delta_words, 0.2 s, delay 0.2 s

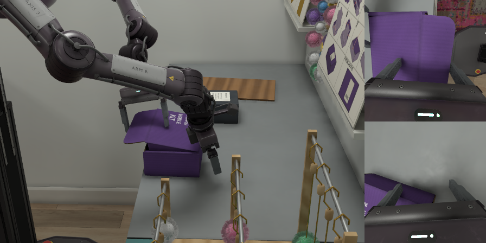R 65 707 1215, 21 94 28, 23 24 -95, 110. L -119 667 1327, 16 95 -28, -97 19 12, 110. Base. Camera 767, -1 44 90, 100 2 0

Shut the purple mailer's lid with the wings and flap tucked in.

R right 1 L right 18 down 4 near 3 tipnear 2 tipright 14 B500500500
